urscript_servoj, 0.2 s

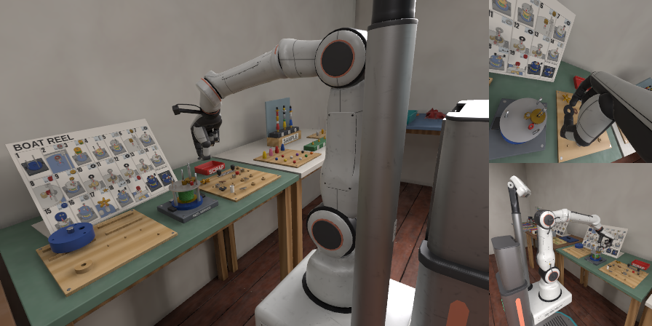R joints 2 -8 109 -34 51 22, 604 -49 156, 5 0 -100, 90 -44 4, 12, tips 25 43 154, 25 87 157, 9 64 92, -14 59 82, -31 59 74. Torso joints 365. Base. Camera -160 533 426, 66 -69 -30, -74 -67 -8
servoj([0.0264, -0.1328, 1.8986, -0.5976, 0.8866, 0.3845])
rq_move(233)
set_thumb([0.025, 0.043, 0.154])
set_index([0.025, 0.087, 0.157])
set_middle([0.009, 0.064, 0.092])
set_ring([-0.014, 0.059, 0.082])
set_little([-0.031, 0.059, 0.074])
set_torso([0.365])
set_base([0.000, 0.000, 0.0000])

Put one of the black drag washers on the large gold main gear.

servoj([-0.1113, -0.0945, 1.8246, -0.8488, 1.1059, 0.6942])
rq_move(255)
set_thumb([0.025, 0.046, 0.153])
set_index([0.026, 0.083, 0.155])
set_middle([0.009, 0.063, 0.092])
set_ring([-0.015, 0.060, 0.082])
set_little([-0.030, 0.058, 0.074])
